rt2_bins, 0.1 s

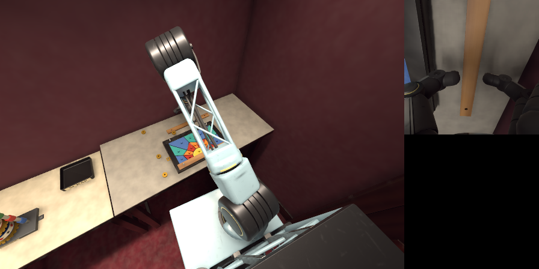R 763 -48 888, 2 0 -100, 98 20 2, 40, tips 0 -33 158, 30 125 157, 0 30 160, -30 123 158. Base. Head -24 52. Camera 9 173 1704, 57 -25 -79, -40 -92 0

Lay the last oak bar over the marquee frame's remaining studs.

0 128 128 122 129 128 123 184 128 127 128 128 128 128 128 129 128 128 128 128 128 128 128 128 128
